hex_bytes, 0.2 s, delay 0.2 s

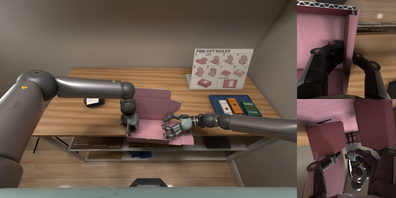R 98 641 334, -93 35 9, -15 -13 -98, 36, tips 0 -24 143, 23 54 146, 0 30 146, -23 30 146. L -113 690 339, -8 100 0, -99 -8 8, 10, tips 0 14 144, 23 -14 146, 0 -14 146, -23 -14 146. Base. Camera 719, 0 78 63, 100 0 0

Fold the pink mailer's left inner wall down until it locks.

800800800800800800A8180080080C800800800800800800800800800800816686814814804C5B80081A8008007F28008008008008007EB800800800800
